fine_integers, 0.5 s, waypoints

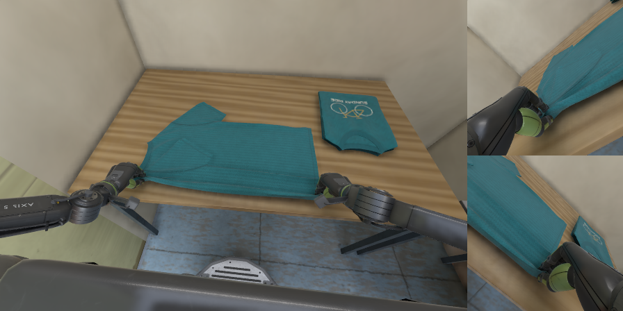R 387 -255 27, 2 0 -100, 99 12 2, 0, tips 16 40 124, 22 53 126, 4 49 125, -12 47 122, -28 49 110. L 386 366 26, 30 0 -95, -95 0 -30, 0, tips 20 -43 123, 22 -58 127, 1 -51 125, -13 -47 121, -28 -49 109. Base. Head 6 54. Camera 94 8 628, 58 6 -81, 10 -100 0
38734,-25469,2744,20741,23456,243,0,1582,3985,12447,2208,5253,12635,379,4914,12545,-1225,4675,12186,-2792,4886,10965,38599,36556,2599,-20504,20575,-3154,0,1953,-4287,12290,2157,-5795,12735,131,-5107,12502,-1260,-4735,12125,-2808,-4928,10923,0,0,0,981,9501

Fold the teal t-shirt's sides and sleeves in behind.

38327,-25441,2703,20678,23596,136,4347,1509,1408,12471,2147,7720,12578,391,7355,12538,-1311,7448,12263,-2813,7684,10959,38225,36533,2678,-20508,20572,-3147,4505,1518,-1407,12454,2060,-7791,12601,386,-7695,12545,-1353,-7292,12239,-2840,-7575,11053,-21,-2,0,975,9500
